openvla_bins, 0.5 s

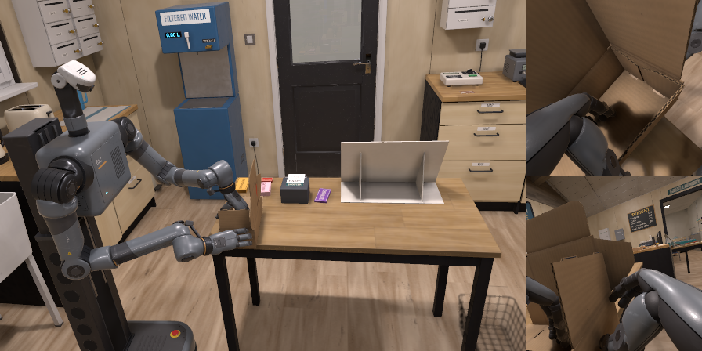R -92 222 1506, 39 11 91, 90 -26 -35, 51, tips 13 14 123, 27 81 125, 6 83 124, -16 85 121. L -125 187 1643, -28 80 53, -92 -38 9, 96, tips 17 13 122, 29 -104 124, 6 -109 124, -18 -107 121. Base. Camera 1725, -8 -89 -44

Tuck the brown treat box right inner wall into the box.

126 119 130 96 131 82 170 128 127 128 128 129 128 128 128 128 128 128 128 128 128 128 128 128 128 255 128 128 128 128 128 128 128 128 128 128 128 128 128 128 128
